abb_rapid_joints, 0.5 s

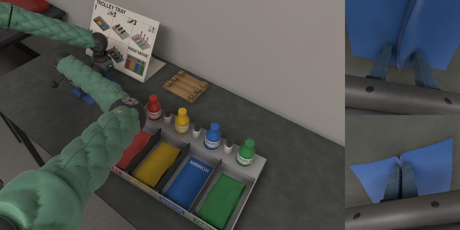R joints 63 -18 -94 61 54 -81 86, 667 448 15, 18 0 -98, 4 100 0, 3. L joints 83 52 -114 85 87 -60 33, 807 441 16, -1 0 -100, 4 100 0, 35. Torso joints 796. Base. Camera 186 -472 922, 52 41 -75, 62 -79 0
T_ROB_R: MoveAbsJ [62.6,-18.1,-93.6,61.0,53.7,-80.6,85.8], vmax, fine, tool0;
T_ROB_R: g_MoveTo 2.7;
T_ROB_L: MoveAbsJ [82.5,52.4,-113.7,85.4,87.1,-60.1,32.5], vmax, fine, tool0;
T_ROB_L: g_MoveTo 35.1;
Set_torso [796.0];
Set_base [0.0,0.0,0.0];

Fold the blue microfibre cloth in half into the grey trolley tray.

T_ROB_R: MoveAbsJ [62.5,-18.1,-93.6,60.8,53.7,-80.6,85.7], vmax, fine, tool0;
T_ROB_R: g_MoveTo 5.1;
T_ROB_L: MoveAbsJ [82.7,52.3,-114.1,85.3,87.2,-59.8,32.5], vmax, fine, tool0;
T_ROB_L: g_MoveTo 32.2;
Set_base [0.0,-0.1,0.0];
